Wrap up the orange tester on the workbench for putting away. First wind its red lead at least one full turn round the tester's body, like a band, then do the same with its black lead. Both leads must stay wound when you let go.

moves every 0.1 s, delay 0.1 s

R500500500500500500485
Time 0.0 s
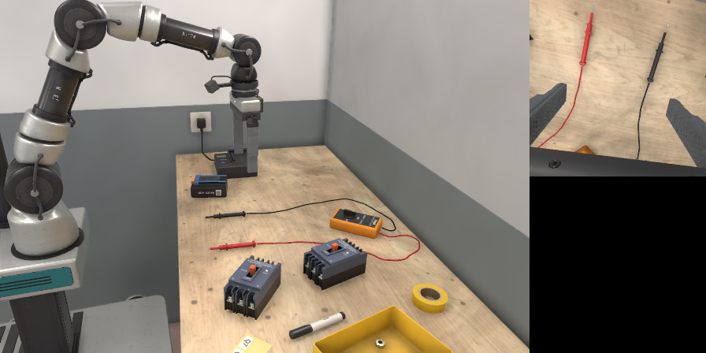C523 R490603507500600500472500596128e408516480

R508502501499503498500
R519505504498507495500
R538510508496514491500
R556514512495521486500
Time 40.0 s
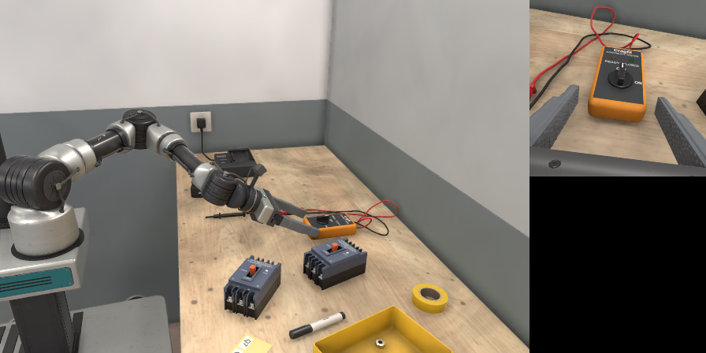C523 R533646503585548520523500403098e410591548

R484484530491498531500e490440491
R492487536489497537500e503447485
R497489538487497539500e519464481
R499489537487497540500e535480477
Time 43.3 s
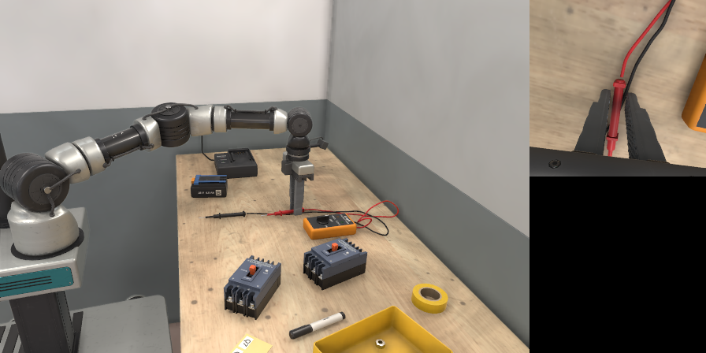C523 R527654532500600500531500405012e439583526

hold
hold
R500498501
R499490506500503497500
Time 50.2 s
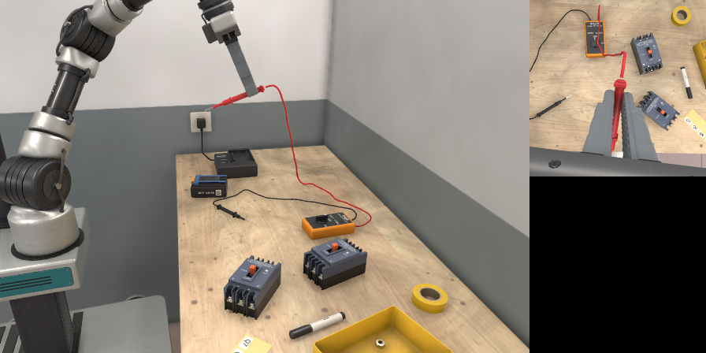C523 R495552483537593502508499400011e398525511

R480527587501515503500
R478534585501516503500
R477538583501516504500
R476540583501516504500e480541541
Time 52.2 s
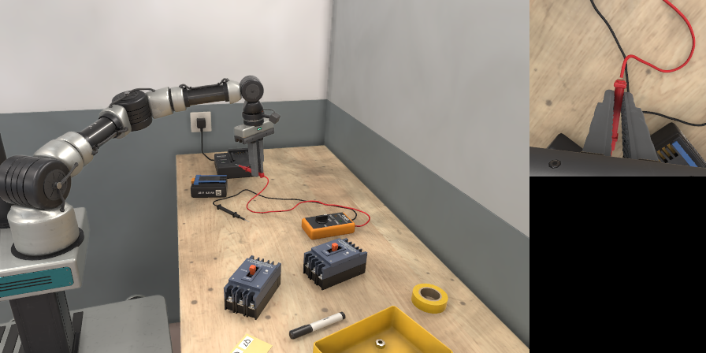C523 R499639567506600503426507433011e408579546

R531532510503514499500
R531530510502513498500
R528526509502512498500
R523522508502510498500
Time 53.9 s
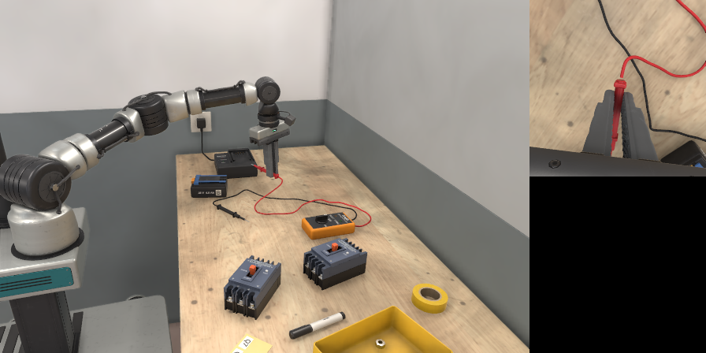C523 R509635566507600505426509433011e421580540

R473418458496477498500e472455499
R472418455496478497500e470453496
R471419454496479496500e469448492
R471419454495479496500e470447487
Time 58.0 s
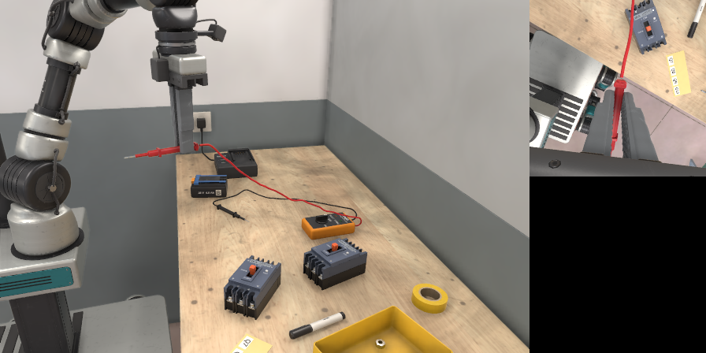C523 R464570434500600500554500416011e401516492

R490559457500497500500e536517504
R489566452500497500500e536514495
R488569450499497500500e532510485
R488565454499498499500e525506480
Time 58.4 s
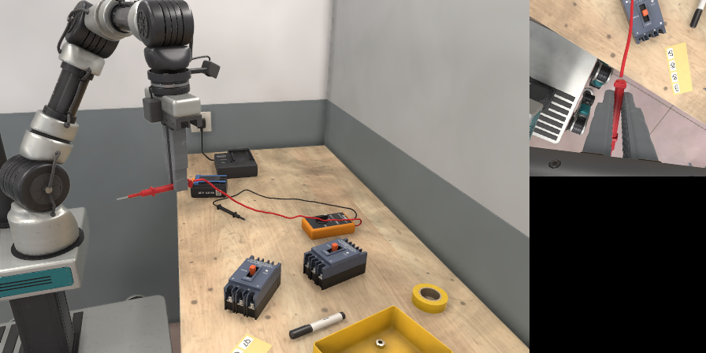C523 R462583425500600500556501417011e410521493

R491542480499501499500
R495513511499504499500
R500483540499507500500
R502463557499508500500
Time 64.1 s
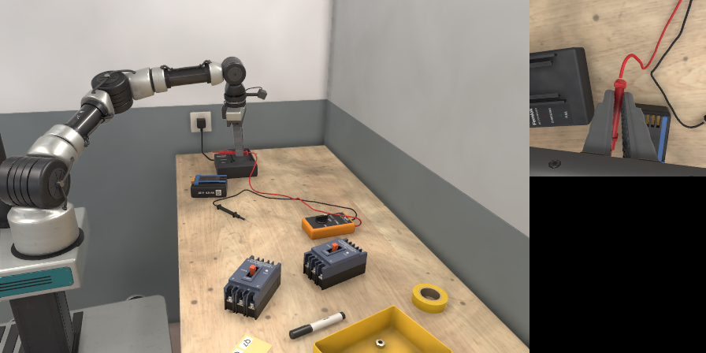C523 R483626578504599513499514401011e396566547

R510529451490445499500e510508500
R512528455491446499500
R514527458493449500500
R515527463496451500500
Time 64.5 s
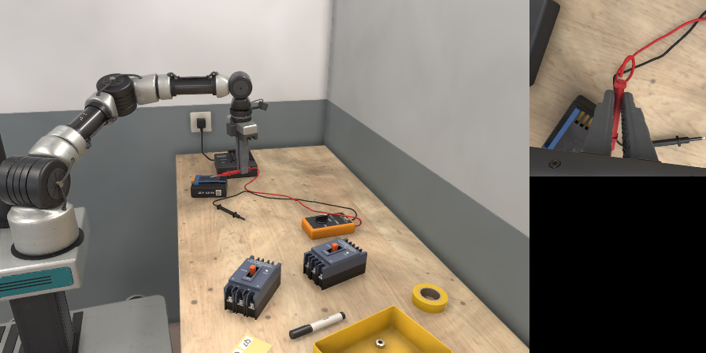C523 R486635563501600504553503415011e399568547

R517526465498453500500
R518527468499453500500e516504495
R518527468499454500500e517505495
R518526469500455500500e518504494
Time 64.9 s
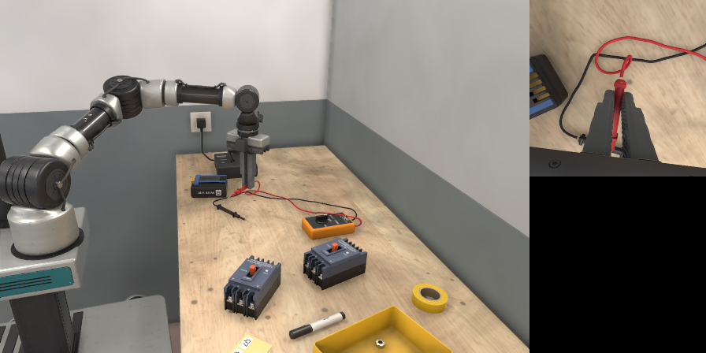C523 R491644552500600500588500452011e403569545

R517525471500458500500e518504494
R514521476500464500500
R511516482500473500500
R507510489500483500500
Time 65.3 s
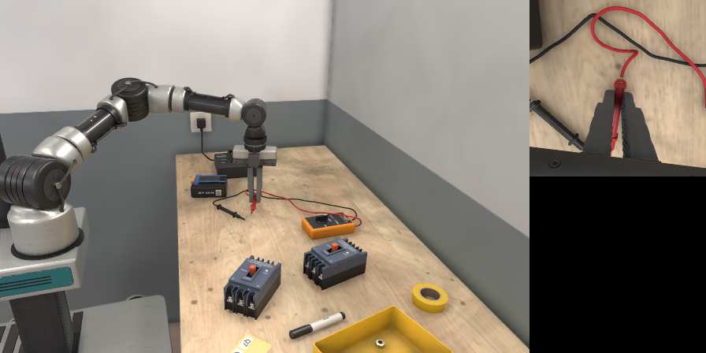C523 R496651543500600500600500495011e409570543

hold
hold
hold
hold
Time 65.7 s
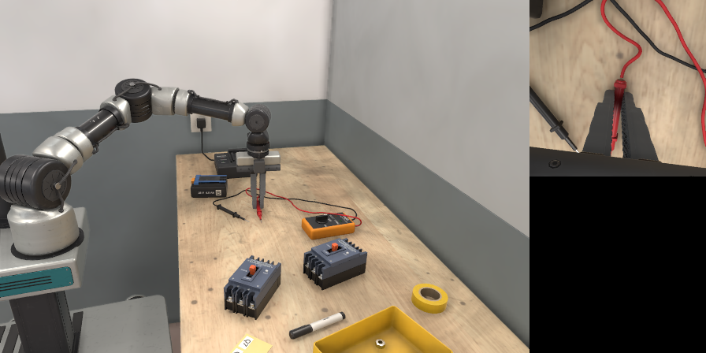C523 R498654541500600500600500510011e411570543

hold
R500500500500500500540
R500500500500500500540
R500500500500500500540
R500500500500500500540
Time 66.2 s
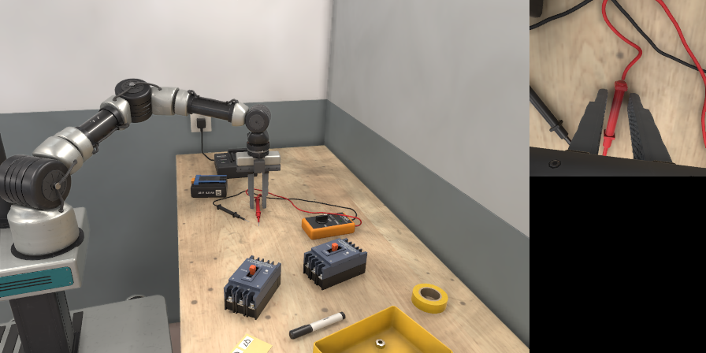C523 R498654541500600500600500510038e411570543

R500500500500500500540
R500500500500500500527
hold
hold
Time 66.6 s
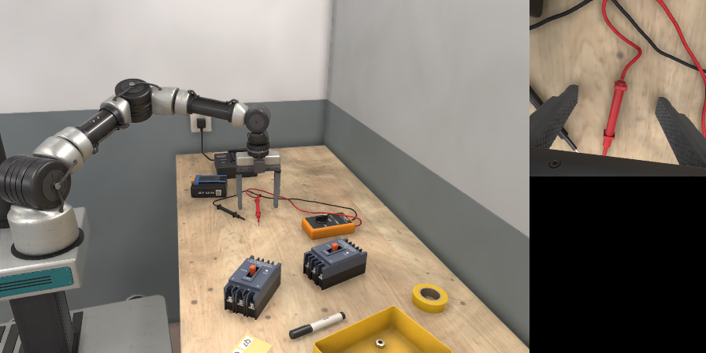C523 R498654541500600500599500510101e411571543

R500495500
R500485500
R500469499500500499500
R501453498500501498500
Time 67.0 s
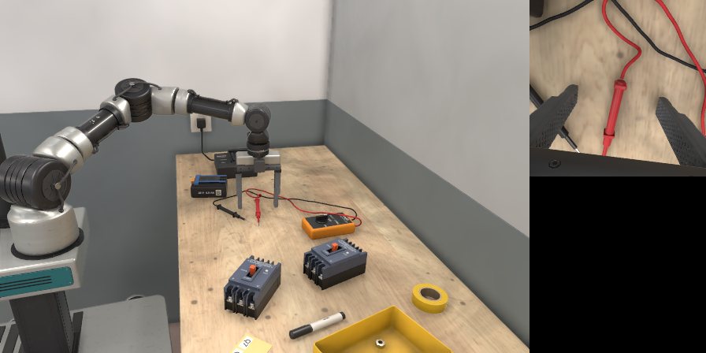C523 R498653541500600500600500510101e411570542

R504448490502508493500
R511455477507519484500e471475501
R517468463512530476500
R521480453517537470500
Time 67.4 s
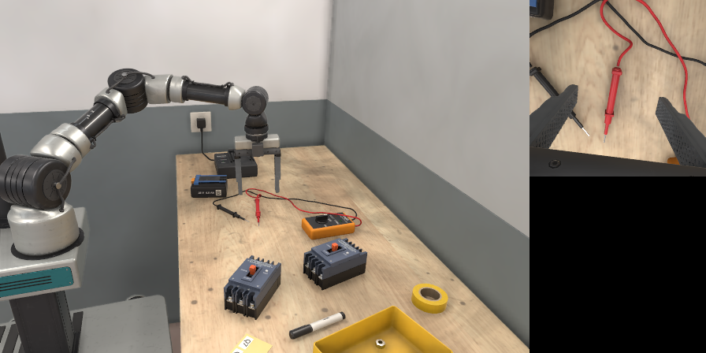C523 R499639539506600502600494504101e407562541

R522486449522539468500
R522489446525539468500e467483501
R522490444529538469500e479485497
R521490442532537471500e492490496
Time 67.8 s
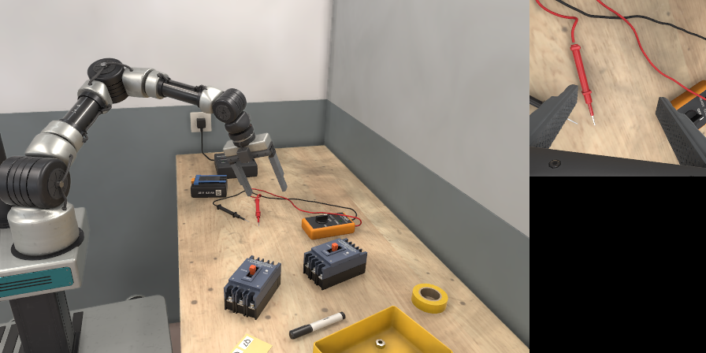C523 R506633525540591514587468462101e395556542

R521491442536535472500e507496496
R521490443539532473500e523506497
R524496450539529477500
R529507463537525484500
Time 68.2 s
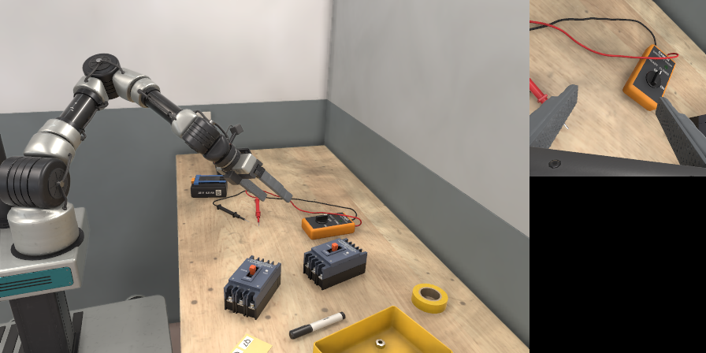C523 R512631509570567523555469423101e395554541

R530516478531520491500
R526520491523515496500
R518517498515509499500
R510511501
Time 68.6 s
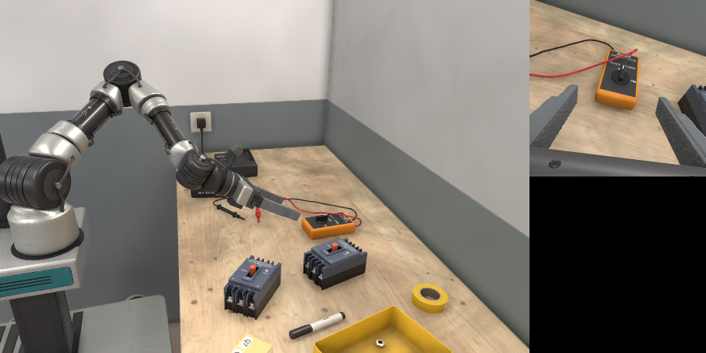C523 R520634499584549525532493405101e408559539

R505505501
hold
hold
hold
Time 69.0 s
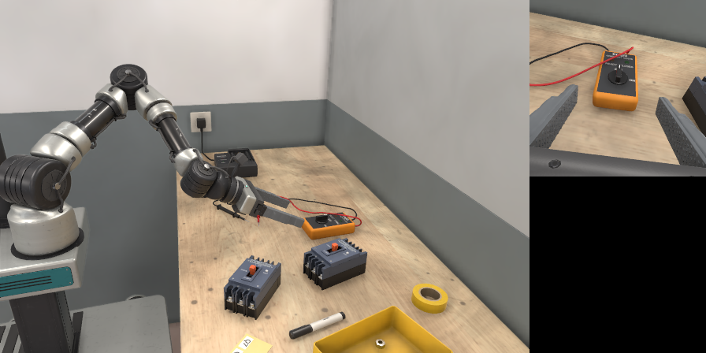C523 R523637499585547525528500404101e411560538

R506507502
R513514504
R521523506
R527527508
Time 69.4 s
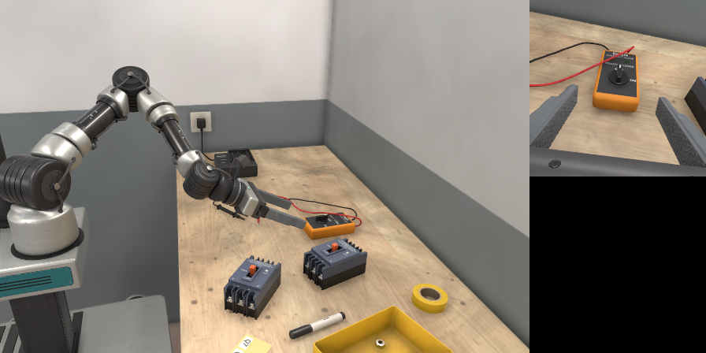C523 R525639500585547525528500404101e412562538

R529528509
R530526509
R526521508
R522517507
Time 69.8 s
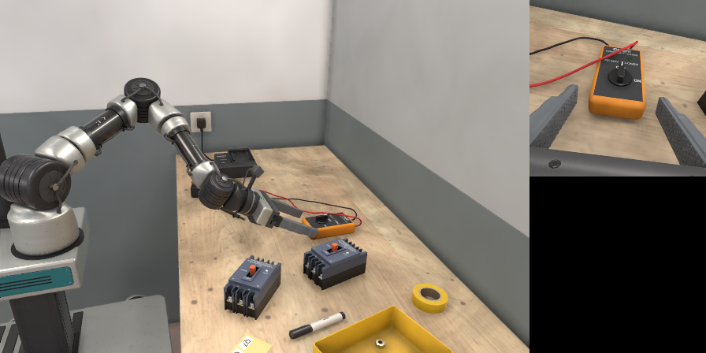C523 R534647503585547525528500404101e418569538

R514510504
hold
R503502500
R501501500
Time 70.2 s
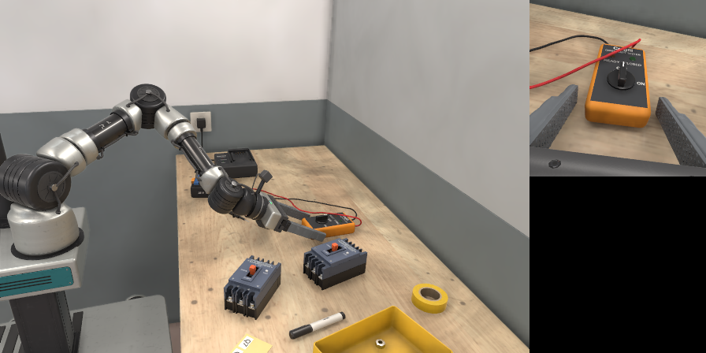C523 R538651504585547525528500404101e421574538

hold
hold
R500500500500499500460
R500500500500499500460
R500500500500500500460
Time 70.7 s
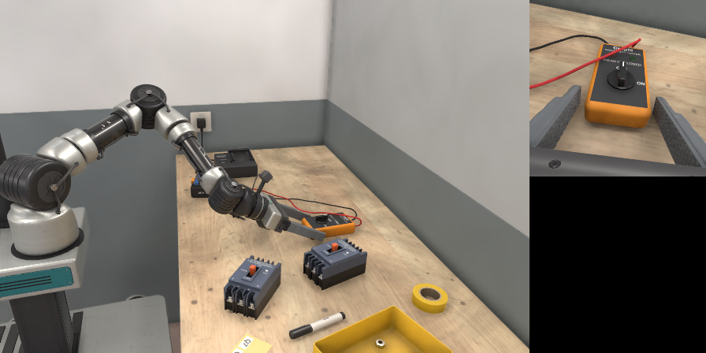C523 R539651504585547525528500404082e422574538

R500500500500500500460
R500500500500500500490
R500500500500500500490
R500500500500500500490
hold
R500498500
R500490501500501499500
R500478501501502498500
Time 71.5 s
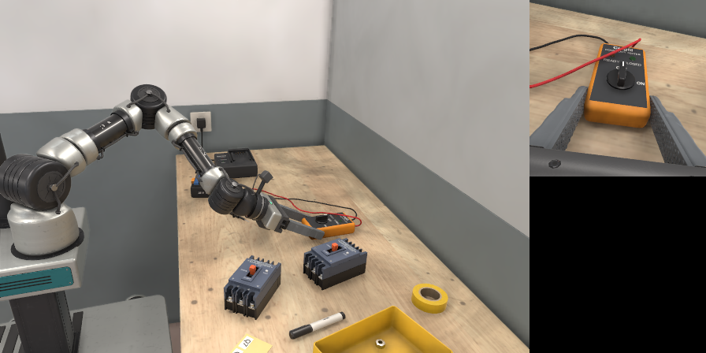C523 R539651504585547525528500404076e422574538

R500459502502504497500
R498444504505505495500
R493430509511507495500
R487422515520508495500
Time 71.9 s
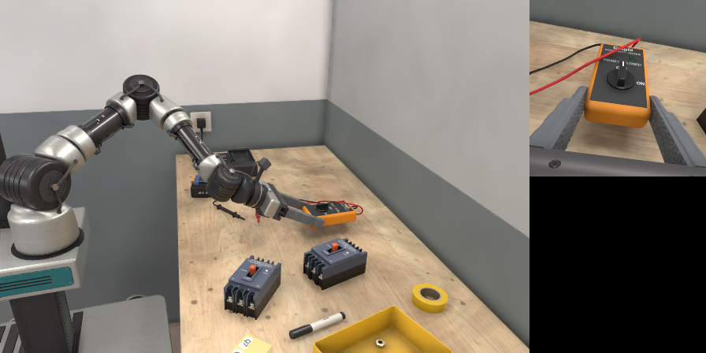C523 R538639505587544523525501403076e418567538

R482418519532511497500
R479418522542512499500
R478422523551513501500
R479427523555513501500
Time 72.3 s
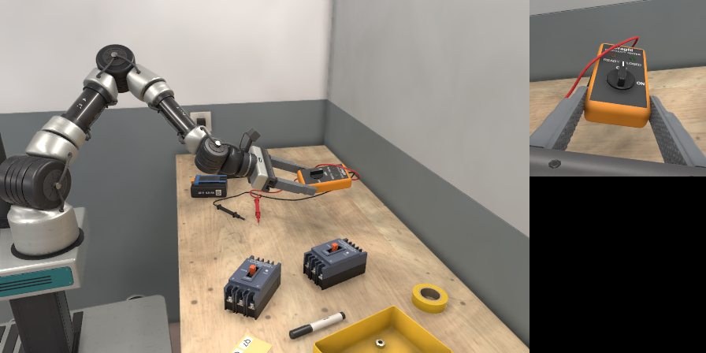C523 R533615511591534525514532406076e406547532

R481435521553510501500
R483445518548508500500
R487457513538505499500
R491469509527503498500
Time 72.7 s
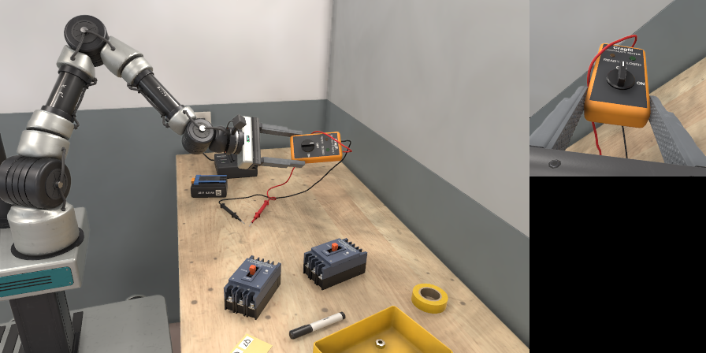C523 R527596517593520529504577436076e395528519

R495482505516501498500
hold
hold
hold
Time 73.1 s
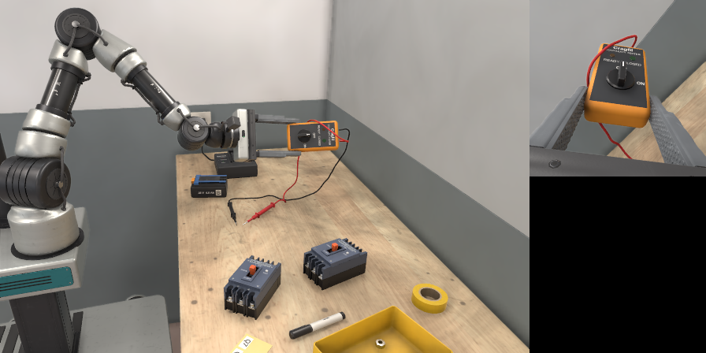C523 R526590519594513531504587451076e393524513

hold
hold
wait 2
R494493504503500501500
R487486510507499503500
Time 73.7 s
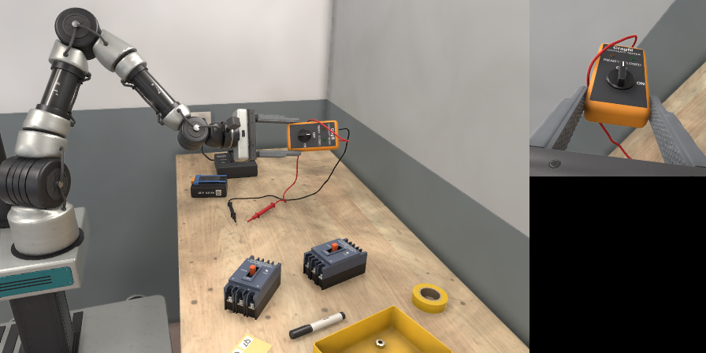C523 R526590519594513531504587452076e393524513

R477475517512498505500
R469468523517497507500
R465463527521496508500e466467433
R463460529524496509500e471470420
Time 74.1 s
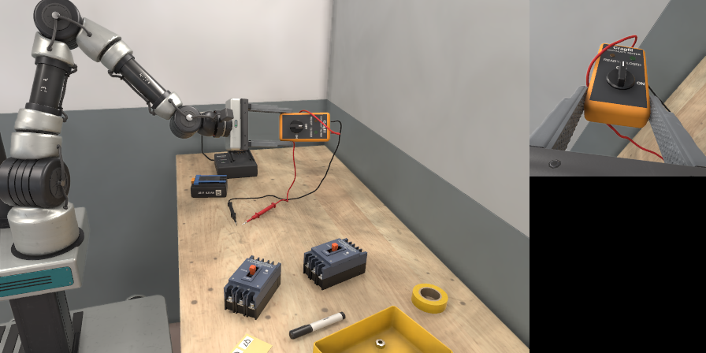C523 R519583524593515534499593463076e386518504

R464461530529496509500e486475407
R466463529538496508500e500483416
R470466527545496507500e507491439
R474469523545496506500e505497468
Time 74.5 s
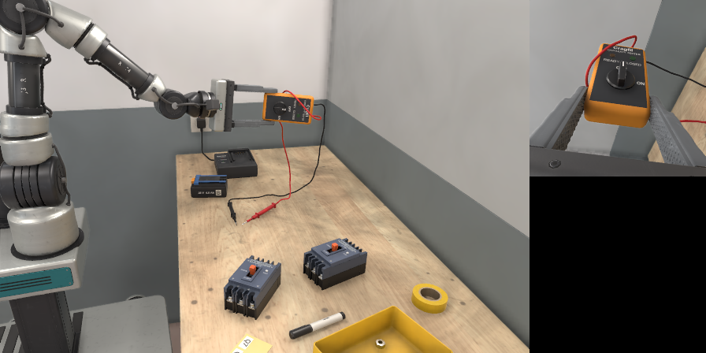C523 R508571533590511542490599494076e380509479

R479473518540496504500e501499489
R485479513531496503500e499500500
R490487509522497502500e498500505
R494492505e498500505
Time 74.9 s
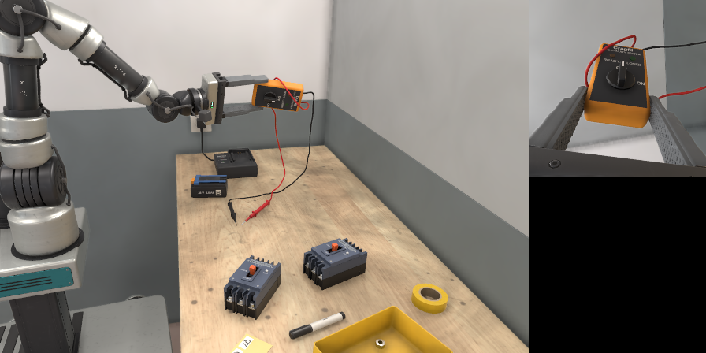C523 R502563538588497547485593534076e381508471

Re499499504
hold
hold
hold
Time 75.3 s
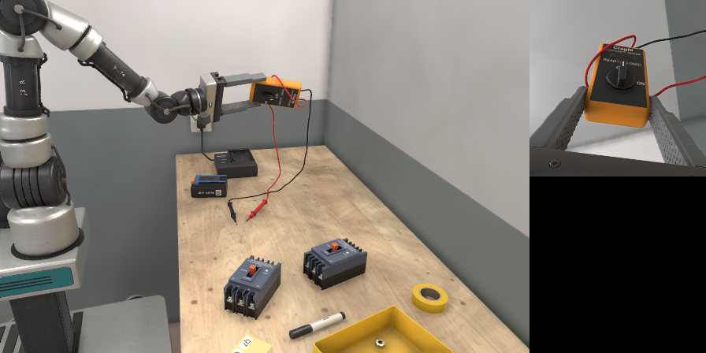C523 R501562539588495548483590541076e381508471

R500499500
hold
hold
hold
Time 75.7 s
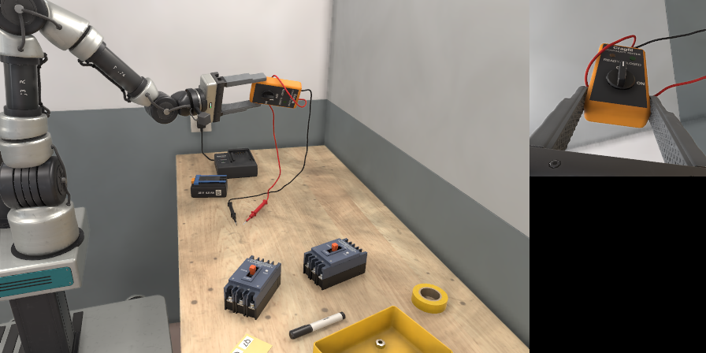C523 R501562539588495548483590541076e381508472

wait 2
R498495500508499501500
R497490501518498502500e497501511
R495483502531495505500e497501517
R493477502542493509500e496502520
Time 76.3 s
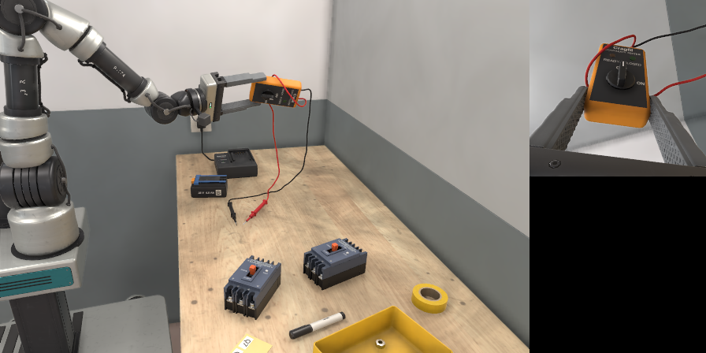C523 R501561539587493548482587546076e381508472

R492472502551489513500
R491469502557486518500
R492473501559484522500
R494478501559482527500
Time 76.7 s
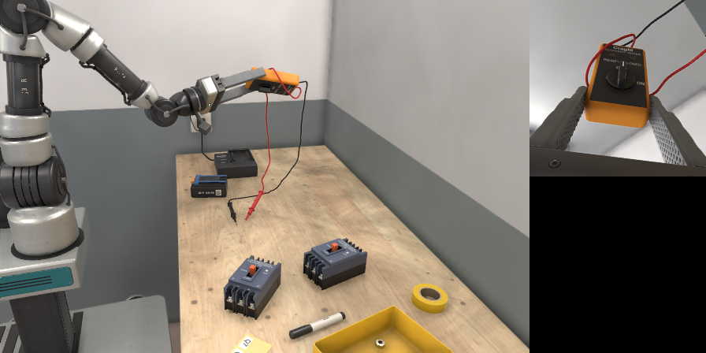C523 R499554540585480549468554578076e380509476

R496484500557482531500
R497488501555482535500
R499491501552483539500e508500444
R499494502550484543500e512504429
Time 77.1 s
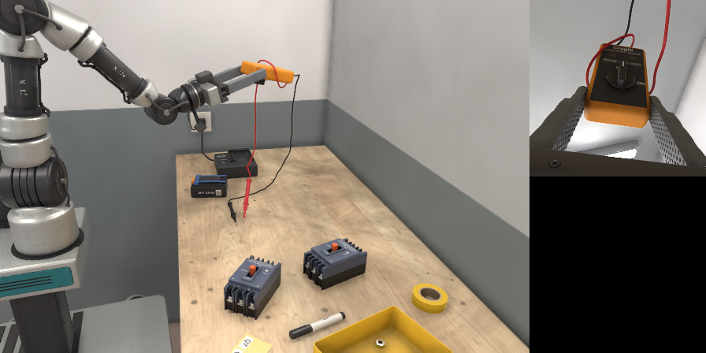C523 R497548540583475550446488583076e381508470

R500498504547487547500e515509423
R500502505545489550500e514512430
R499506508542493552500e509512446
R497507510541496554500e503508464
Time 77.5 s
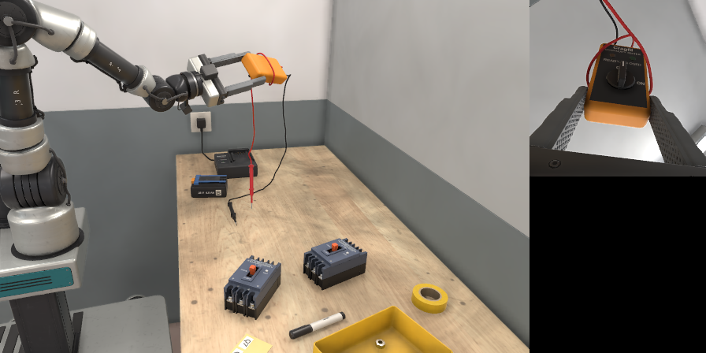C523 R498547541584489553457427554076e385510449

R496509511538501554500e492502487
R494508513536504553500
R494506512529505542500
R494503510521505529500
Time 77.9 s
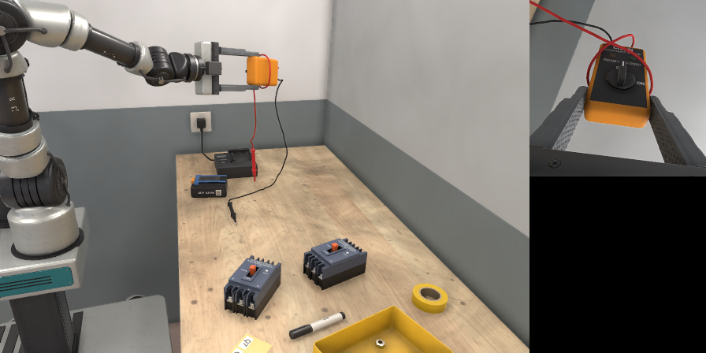C523 R497550543582516554508402517076e383511442

R495501507515504519500
R497501504511504514500
R497501503509503512500
R498502503508503512500
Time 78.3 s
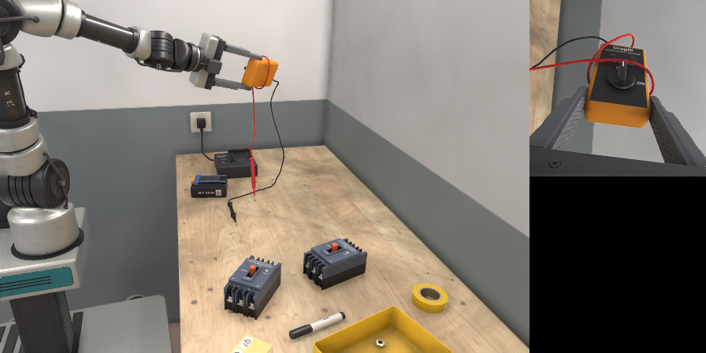C523 R496552546579528555536407497076e378509448

R498500503508504511500
R498499504509504511500
R498499504509504511500e506501497
R497502506513507518500e515502491
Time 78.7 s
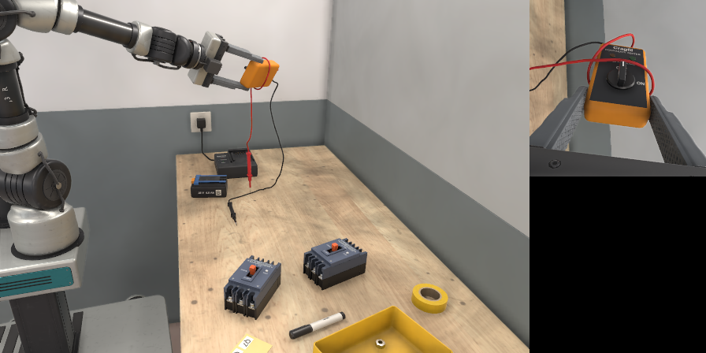C523 R495553547577533554546412487076e375509454

R495506509521512529500e521502492
R493512515530518539500e521501500
R491515519538524544500e516500510
R490516520540526542500e511499513
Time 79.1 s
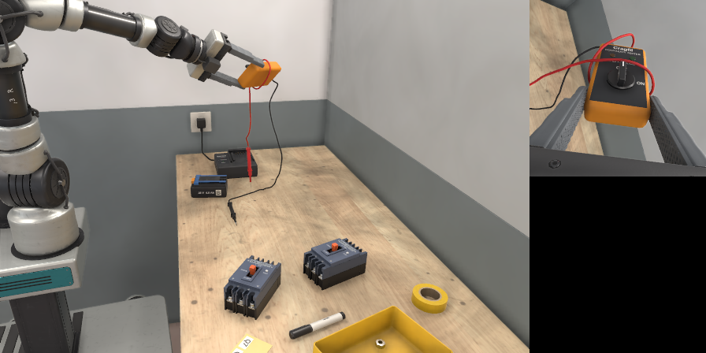C523 R495554549574542553564431467076e380509451

R490514519539526536500e506499514
R492512515533522529500e503499512
R494508512526517521500e501499509
R496505507517512514500e501500506
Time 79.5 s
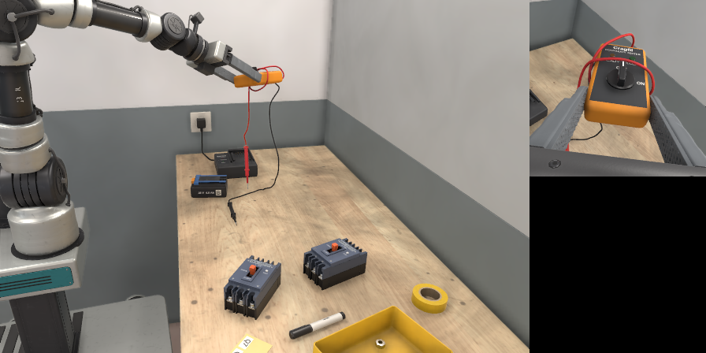C523 R492559555568551552569480430076e382509455

Re501500503
R499501502
hold
hold
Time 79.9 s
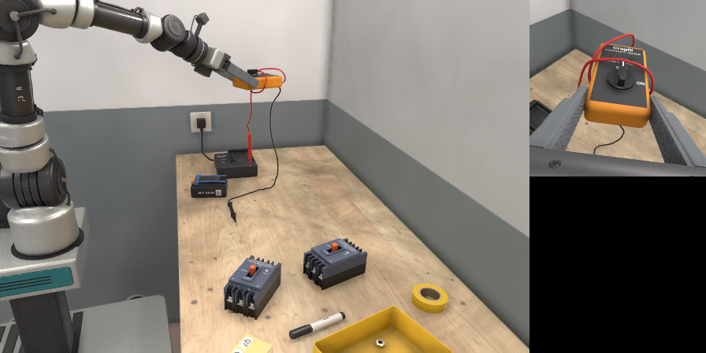C523 R491560557567552553562499422076e383509457

R500499500501500500500
hold
hold
hold
